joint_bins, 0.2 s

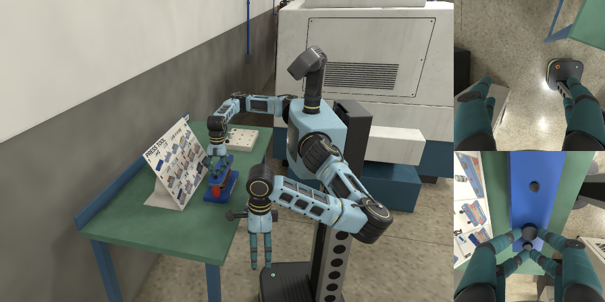R joints 86 36 -86 110 -91 82 83, 428 -53 1000, 3 17 -98, -99 16 0, 20, tips 19 -18 131, 19 18 131, -19 7 127, -19 -6 127. L joints 122 110 -99 119 -89 113 -79, 299 482 1080, 0 0 -100, 0 -100 0, 112, tips 19 66 131, 19 -66 131, -19 -66 131, -19 66 131. Torso joints 734. Base. Camera 379 1137 1738, 0 -88 -47, -100 1 -3

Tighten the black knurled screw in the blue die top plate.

129 128 128 130 125 128 148 11 128 133 126 128 120 123 128 120 123 128 135 123 128 128 128 128 128 128 128 255 128 128 128 128 128 128 128 128 128 128 128 128 128 128 128 128
